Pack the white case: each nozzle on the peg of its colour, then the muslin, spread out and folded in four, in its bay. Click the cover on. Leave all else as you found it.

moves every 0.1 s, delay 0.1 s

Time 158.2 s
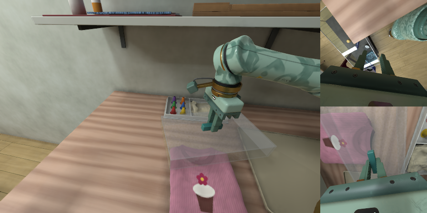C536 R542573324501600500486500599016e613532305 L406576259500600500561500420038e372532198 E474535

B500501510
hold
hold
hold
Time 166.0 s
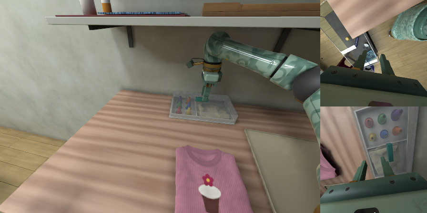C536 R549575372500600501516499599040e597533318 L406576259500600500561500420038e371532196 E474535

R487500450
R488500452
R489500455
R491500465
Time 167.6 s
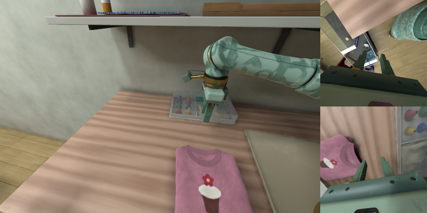C536 R541576340500600500516500599040e607533311 L406576259500600500561500420038e371532196 E474535

hold
hold
hold
hold
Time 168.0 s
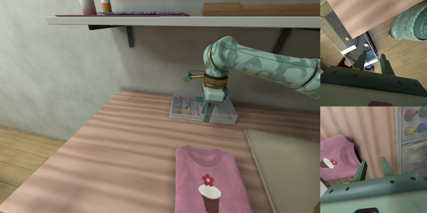C536 R541576340500600500516500599040e607533311 L406576259500600500561500420038e371532196 E474535

done
